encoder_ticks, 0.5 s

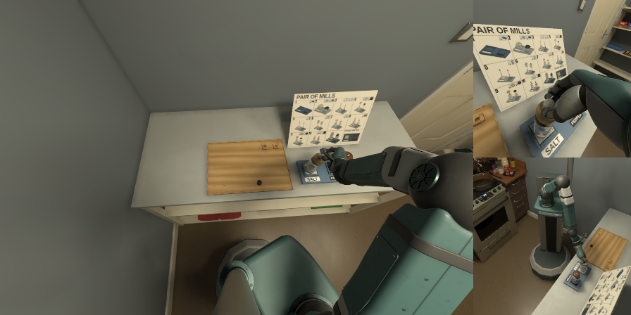R joints -38 41 116 -24 44, 494 389 183, -4 50 -86, 100 8 1, 18, tips 15 29 124, 24 62 126, 7 63 125. Torso joints 772. Base. Head 62 62. Camera -30 230 885, 22 42 -88, 88 -47 0
1610,2514,3373,1774,2548,18,15,29,124,24,62,126,7,63,125,772,0,0,2048,2754,2753

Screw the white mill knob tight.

1606,2507,3339,1856,2440,20,15,27,125,24,64,126,7,65,125,772,0,0,2048,2753,2753
